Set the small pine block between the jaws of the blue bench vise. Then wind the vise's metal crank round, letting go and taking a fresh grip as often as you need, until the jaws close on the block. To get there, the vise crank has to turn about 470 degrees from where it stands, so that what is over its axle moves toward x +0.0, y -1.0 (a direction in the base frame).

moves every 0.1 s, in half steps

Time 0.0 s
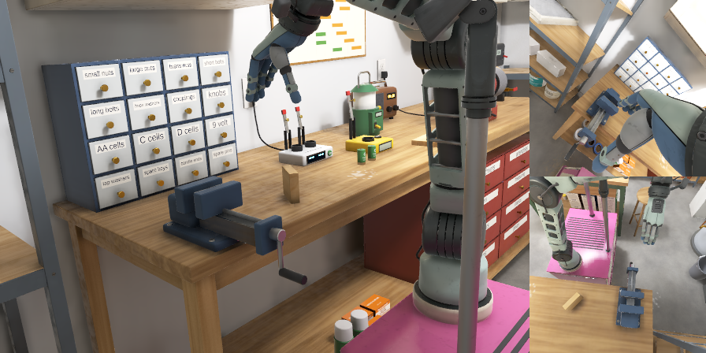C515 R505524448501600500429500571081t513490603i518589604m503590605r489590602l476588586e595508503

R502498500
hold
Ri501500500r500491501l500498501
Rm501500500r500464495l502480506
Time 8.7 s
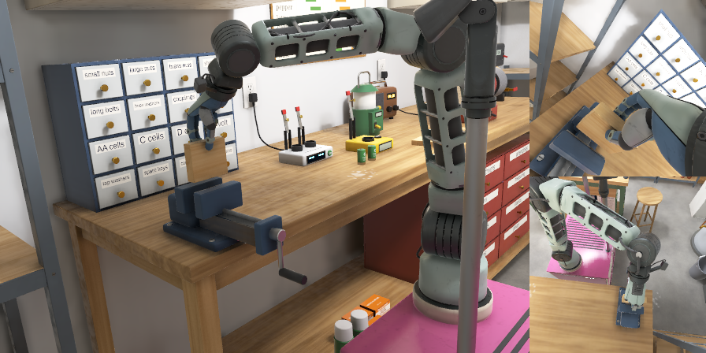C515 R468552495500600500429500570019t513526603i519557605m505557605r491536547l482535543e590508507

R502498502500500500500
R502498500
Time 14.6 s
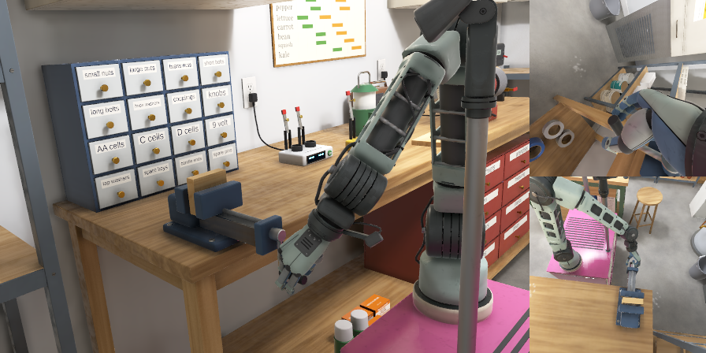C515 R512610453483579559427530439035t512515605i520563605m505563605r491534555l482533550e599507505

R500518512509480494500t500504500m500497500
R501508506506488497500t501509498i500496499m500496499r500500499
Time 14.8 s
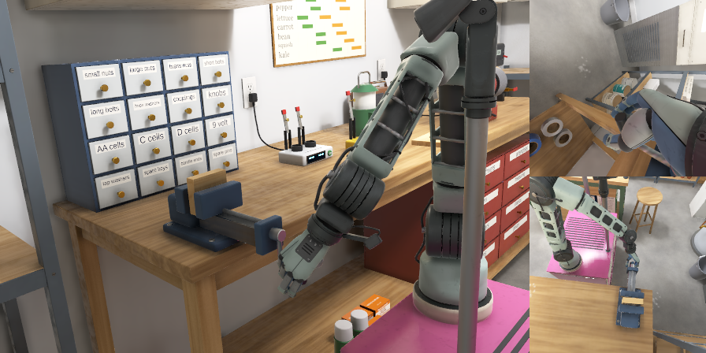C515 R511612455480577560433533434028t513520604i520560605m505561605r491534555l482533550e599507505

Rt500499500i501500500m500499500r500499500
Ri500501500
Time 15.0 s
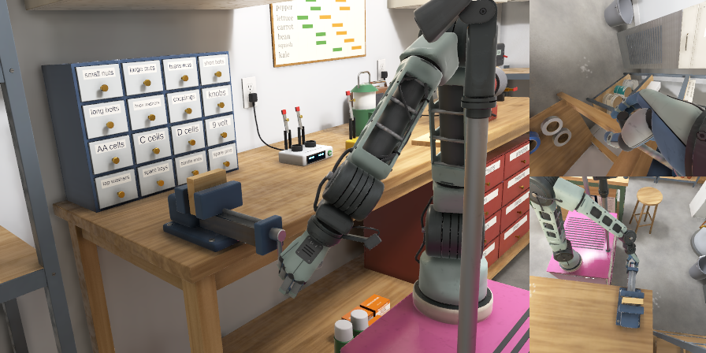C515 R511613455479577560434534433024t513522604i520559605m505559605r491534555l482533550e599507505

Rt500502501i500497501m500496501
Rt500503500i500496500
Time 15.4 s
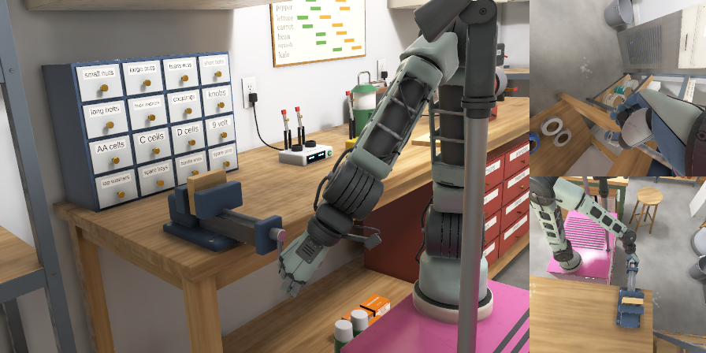C515 R511613455479577560434534433018t513525604i520555605m505554605r491533556l482533550e599507505

Rt500504500i500495500m500494500
Rt500504500i500494500m500495500
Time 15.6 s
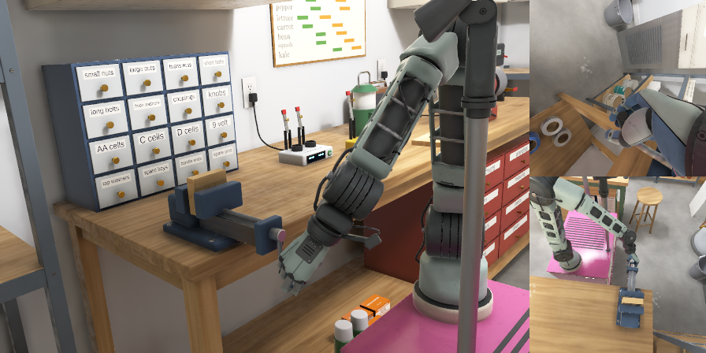C515 R511613455479577560434534433011t513527604i520551606m505550606r491533556l482533550e599507505

Rt500504500i500494500m500494500
Rt500504500i500494500m500494500
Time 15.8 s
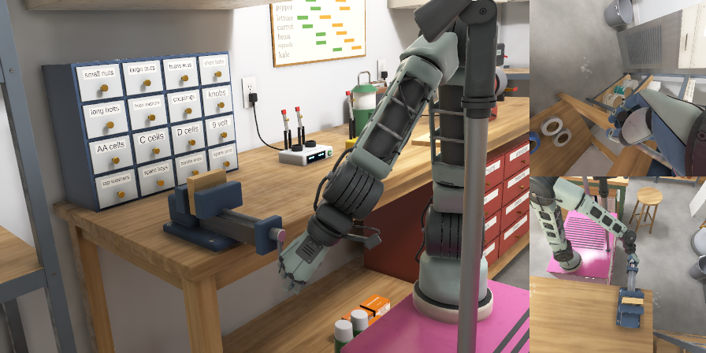C515 R511613455479577560434534433006t513529605i520548606m505547606r491533556l482533550e599507505

Rt500504500i500494500m500494500
Rt499505500i500495499
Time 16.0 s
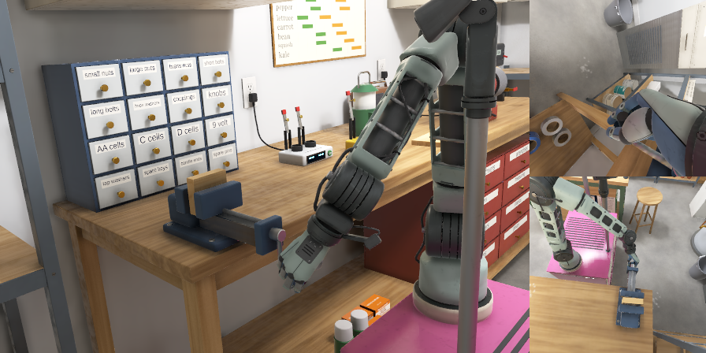C515 R511613455479577560434534433000t513532605i520545606m505543606r491533556l482533550e599507505

Rt499505500
Rt500504500m500499499
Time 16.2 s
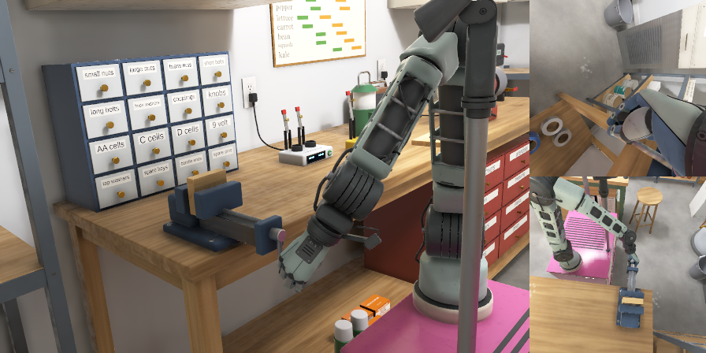C515 R511613455479577560434534433000t512534605i520543605m505543606r491533556l482533550e599507505

Rt501506498i499496499m500496498r500500499
Rt502512494i498493498m499493496r500500497l500500498
Rt501511495
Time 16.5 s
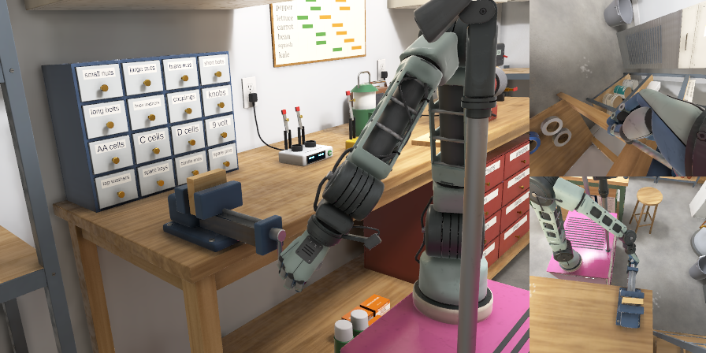C515 R511613455479577560434534433000t513535604i521543606m505541605r491533555l482533549e599507505

Ri497491497m500494497l501500498
Rt501512495i496489495m500494497r500500498l501501498
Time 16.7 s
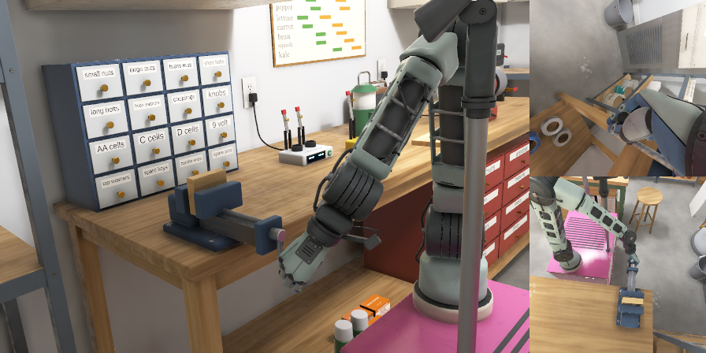C515 R511613455479577561434534433000t513536603i521543606m504540604r491533553l482533548e599507505

R497496496t501515493i496487494m500493496r500500498
R492496487t501518492i496486494m499492495r500500498l500500498
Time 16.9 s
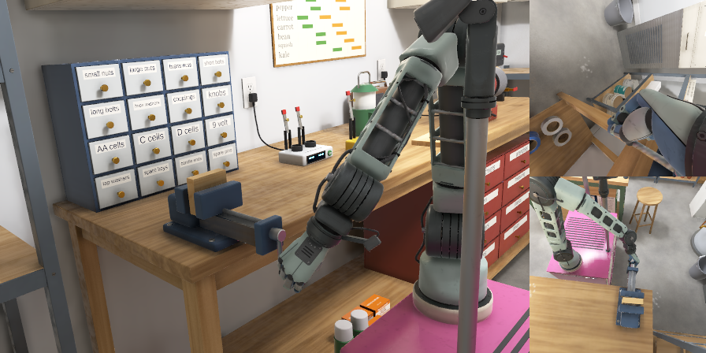C515 R511613455479577561434535434000t513536604i519543606m505539604r491533552l482533547e598507504

R480488475t502522490i498486494m499492495r500500498l500500498
R468478463t503525488i499486493m499492495r500500498
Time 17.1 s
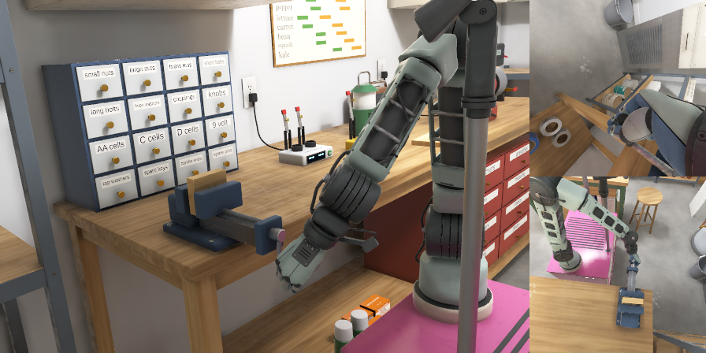C515 R509613453479577561434535434000t514534604i520540605m505536602r492533551l482533545e597508502

R460462456t501525488i496489495r500501498l500500498
R460444456i495488494r500501498l500501498
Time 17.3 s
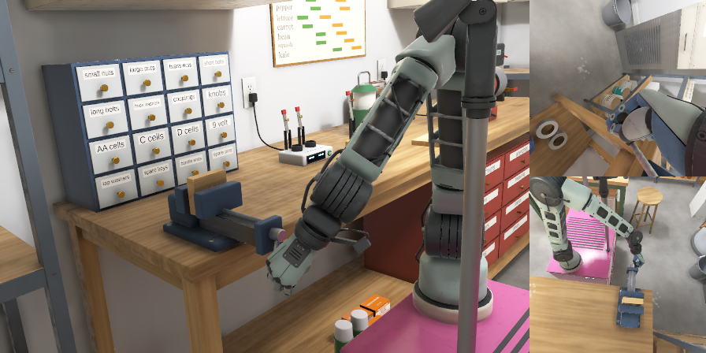C515 R504610448479577561434534434000t515537603i521541605m505536602r492533549l482534544e595509499

R468430463t499521489i494486493m499492495
R479410473e504498501
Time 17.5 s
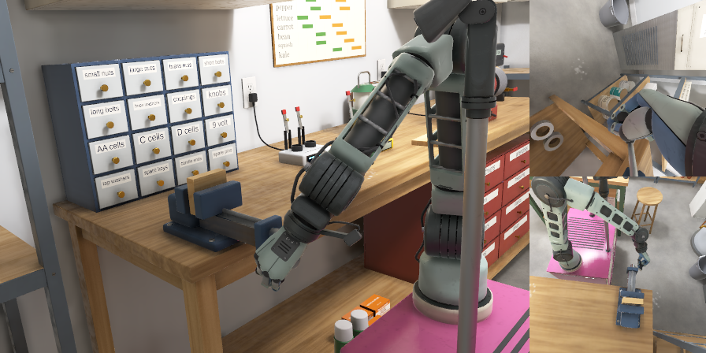C515 R500604444479577561434534434000t514539603i520543606m505536603r492534548l482534543e594510497

R494404487t499519491i495483492r500501499
R509410503t502520490i495486494m499493496l500501500
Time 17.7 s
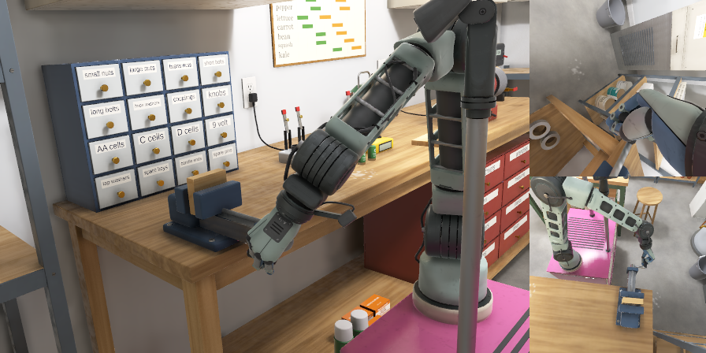C515 R498596442479577561434534434000t514540602i521542605m504536602r492534548l482534543e595509498

R519418517t503520489r500501499
R531426527i495486493m500496498r500501499
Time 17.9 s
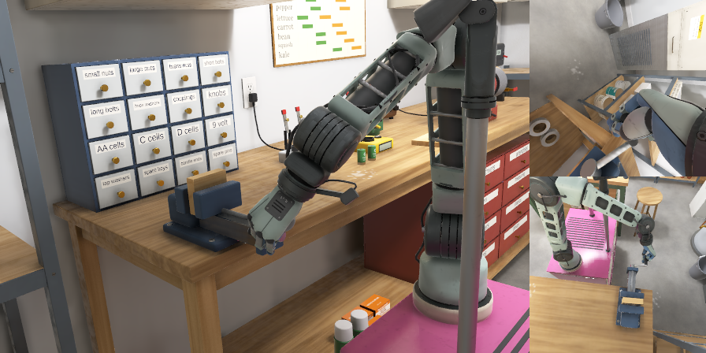C515 R500585444479577561434534434000t513540603i519543606m504533601r492535547l482535543e597508503

R541438538i496484492m499496497
R548450545
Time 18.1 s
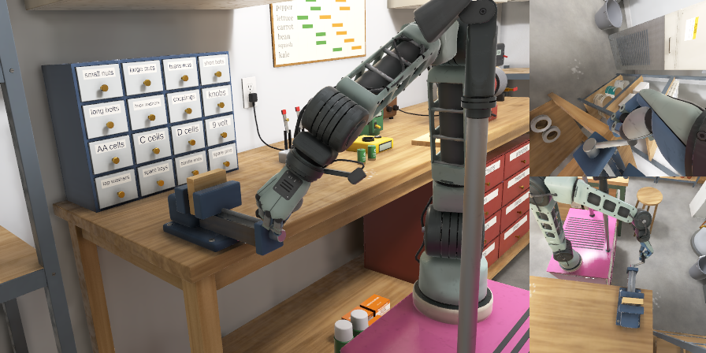C515 R505579448479577560434534433000t514540602i520542605m504533601r492536547l482535543e601506510

R553466550i496486493
R557484554t502519490i495487494m499494497
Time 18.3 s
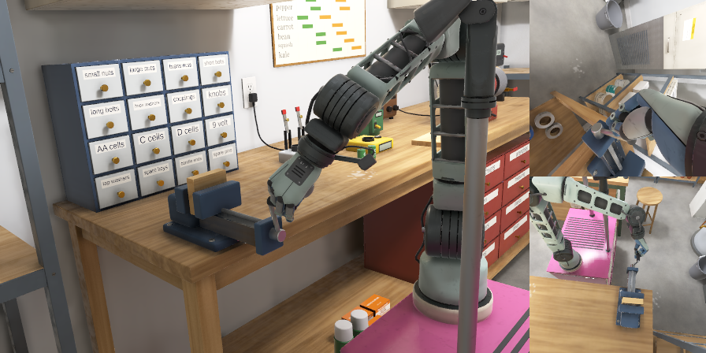C515 R510576453479577560434534433000t514541602i521542605m505534601r492536547l482535543e604505518

R558502556
R555518554t502518490i495484493
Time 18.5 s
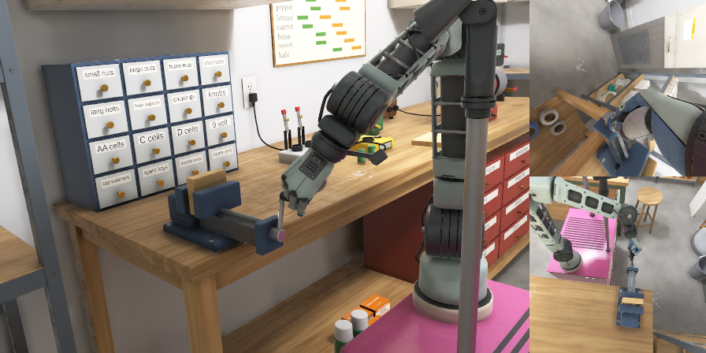C515 R516577459479577560434534433000t514541602i520544606m505534601r492536547l482535543e608505526

R550536547i495482492m499493496
R543550540t501518490i495483492m499494496e513502542
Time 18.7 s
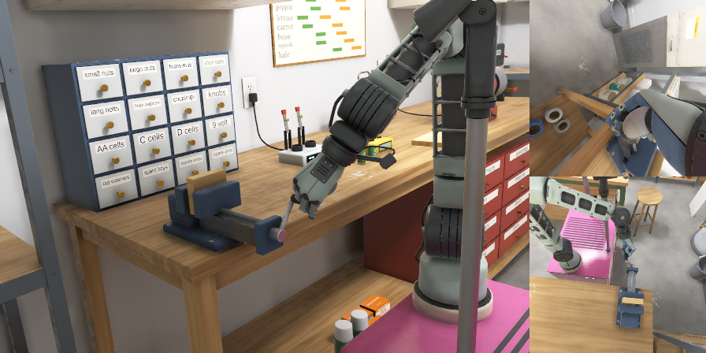C515 R521581464479577561434534434000t515542602i522544606m505534602r492536547l482535543e610505531

R533564531e504502526
R522574521i494485493
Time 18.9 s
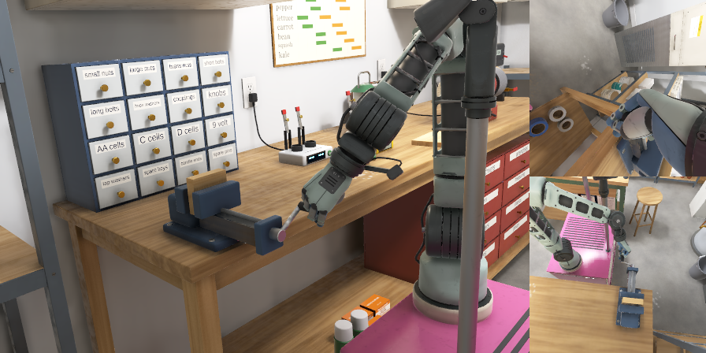C515 R524587468479576561434534434000t513543601i520541605m504533600r492536546l482535543e611505534

R507580505t503516491i496487494
R492582491
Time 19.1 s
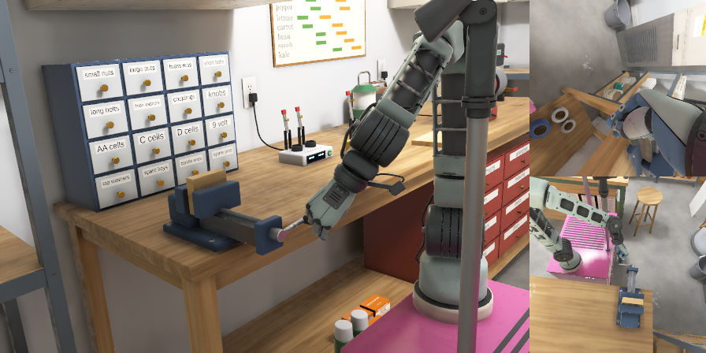C515 R525596469479577561434534433000t513543601i520541605m504532600r492536546l482535543e610505532

R478576477i496486494m500497499
R464572465
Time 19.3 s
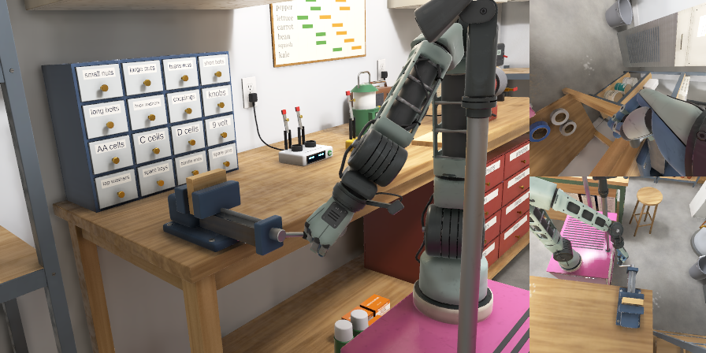C515 R524602468478577560434534433000t512542602i518541605m504531599r492536545l481535543e608505525

R452556453
R444534442
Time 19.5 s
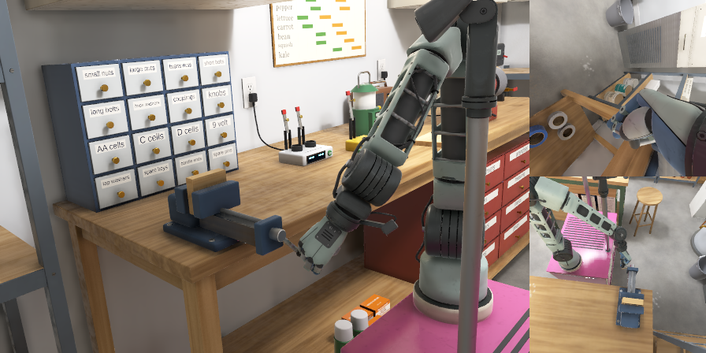C515 R520610464478577560434533433000t512541602i519539605m504531600r492536545l481535543e603505516

R441506435
R441484433
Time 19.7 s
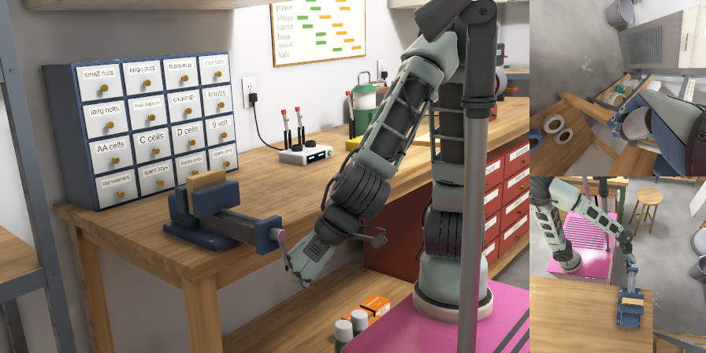C515 R513614457478576561434534433000t513541602i519541605m504531600r492536546l481535543e599507507

R443464436
R448446442e481512460
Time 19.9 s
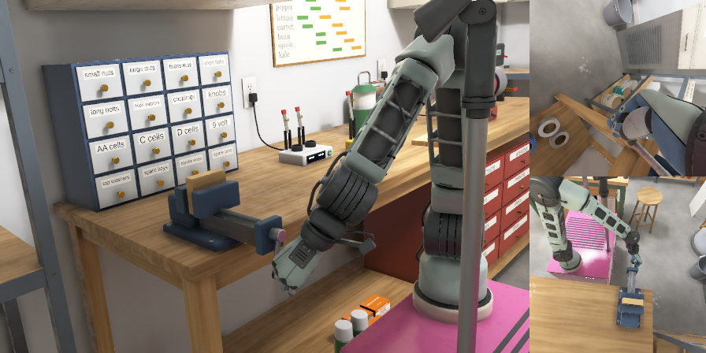C515 R506612450478576561434534433000t514540602i520542606m504533601r492536546l481535543e595509501

R460430454m499496497
R474412464
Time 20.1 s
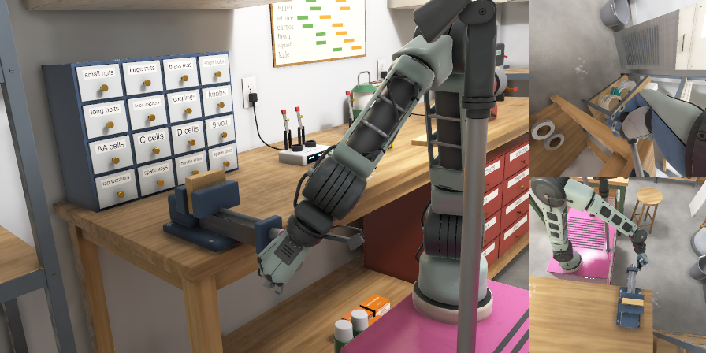C515 R501606445479576561434534434000t514542602i520544606m504534601r492536546l481535543e594510498

R486410478
R499418492
